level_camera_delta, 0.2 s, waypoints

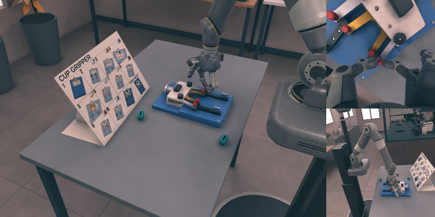R 193 688 1044, 0 100 0, -33 0 94, 11, tips 0 -20 158, 30 110 168, 0 15 160, -30 111 168. Base. Camera 750, 0 61 79, 100 0 0

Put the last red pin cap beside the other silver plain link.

R500502500500500500489t500502499i500500500m500498499r500500500 B500500500
